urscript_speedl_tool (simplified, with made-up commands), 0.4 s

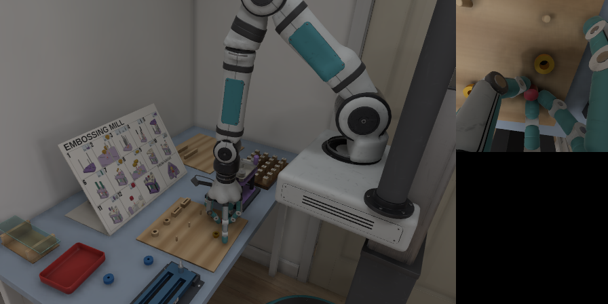R 21 664 812, 0 100 0, 94 0 34, 16, tips 0 -17 147, 89 -28 145, 8 12 147, -9 13 147, -90 -29 145. Base. Camera 686, 2 46 89, 100 -5 0

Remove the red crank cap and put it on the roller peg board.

speedl(in_tool([0.000, 0.000, 0.000, 0.00, 0.00, 0.00]), a=5)
rq_move(206)
set_thumb([0.000, -0.020, -0.002])
set_index([0.032, -0.012, -0.017])
set_middle([0.015, 0.015, -0.001])
set_ring([-0.011, 0.016, 0.002])
set_little([-0.031, -0.011, -0.019])
set_base([0.000, 0.000, 0.000])
